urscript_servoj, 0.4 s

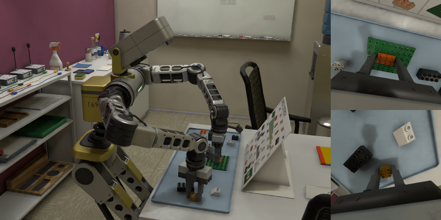R joints 103 72 -122 113 -94 70 -28, 375 -341 19, 0 0 -100, 93 -37 0, 31. L joints 96 2 -114 75 -77 69 -119, 461 -33 30, 0 0 -100, -14 -99 0, 57. Torso joints 310. Base. Camera 411 -1484 742, -12 94 -33, 99 13 1
servoj([1.7974, 1.2642, -2.1354, 1.9733, -1.6463, 1.2241, -0.4840]) # right
rq_move(182) # right
servoj([1.6794, 0.0344, -1.9901, 1.3119, -1.3469, 1.1986, -2.0701]) # left
rq_move(124) # left
set_torso([0.310])
set_base([0.000, 0.000, 0.0000])

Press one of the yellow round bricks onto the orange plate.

servoj([1.8211, 1.2768, -2.1177, 1.9870, -1.6308, 1.2607, -0.4873]) # right
rq_move(207) # right
servoj([1.7023, 0.0498, -1.9812, 1.3406, -1.3388, 1.2097, -2.0524]) # left
set_base([0.000, 0.000, -0.0001])
